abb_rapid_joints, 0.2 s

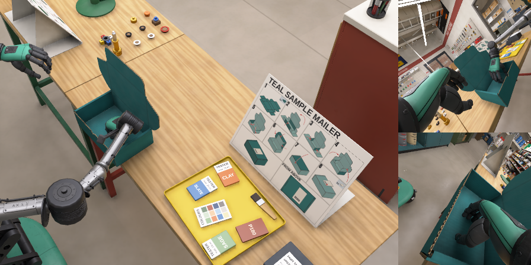R joints 97 33 -93 66 123 -66 -67, 595 -90 838, -1 0 -100, -2 100 0, 47, tips 16 17 125, 21 78 125, 4 79 126, -12 78 121, -27 80 109. L joints 89 91 -68 135 85 -25 11, 488 175 1036, 45 -36 -82, -64 52 -57, 37, tips 15 -21 124, 21 -73 125, 4 -73 125, -12 -73 121, -27 -75 109. Torso joints 180. Base. Camera 275 -982 2048, 38 49 -79, 79 -61 0
T_ROB_R: MoveAbsJ [96.9,32.6,-92.5,66.3,122.6,-66.1,-66.6], vmax, fine, tool0;
T_ROB_R: g_MoveTo 47.0;
T_ROB_R: Set_thumb [16.0,16.6,124.7];
T_ROB_R: Set_index [21.0,78.2,125.5];
T_ROB_R: Set_middle [3.9,79.0,125.6];
T_ROB_R: Set_ring [-12.3,78.2,121.3];
T_ROB_R: Set_little [-27.3,80.3,109.1];
T_ROB_L: MoveAbsJ [89.2,91.1,-68.2,134.7,85.5,-25.1,11.3], vmax, fine, tool0;
T_ROB_L: g_MoveTo 36.9;
T_ROB_L: Set_thumb [14.9,-20.9,124.4];
T_ROB_L: Set_index [20.8,-72.7,125.4];
T_ROB_L: Set_middle [3.9,-72.9,125.3];
T_ROB_L: Set_ring [-12.3,-73.1,121.4];
T_ROB_L: Set_little [-27.2,-74.9,109.2];
Set_torso [180.4];
Set_base [0.0,0.0,0.0];

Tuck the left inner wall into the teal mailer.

T_ROB_R: MoveAbsJ [96.3,32.2,-92.8,65.4,122.5,-66.0,-66.9], vmax, fine, tool0;
T_ROB_R: g_MoveTo 46.5;
T_ROB_R: Set_thumb [16.9,17.1,124.6];
T_ROB_R: Set_index [21.0,78.5,125.5];
T_ROB_R: Set_middle [3.0,78.4,125.6];
T_ROB_R: Set_ring [-12.2,78.3,121.3];
T_ROB_R: Set_little [-27.3,80.4,109.0];
T_ROB_L: MoveAbsJ [89.1,90.8,-68.3,134.3,85.6,-25.2,11.1], vmax, fine, tool0;
T_ROB_L: g_MoveTo 37.4;
T_ROB_L: Set_thumb [14.5,-20.9,124.4];
T_ROB_L: Set_index [21.4,-73.4,125.4];
T_ROB_L: Set_middle [3.9,-73.1,125.1];
T_ROB_L: Set_ring [-12.2,-72.6,121.4];
T_ROB_L: Set_little [-27.3,-74.5,109.2];
Set_base [2.7,-2.5,0.1];
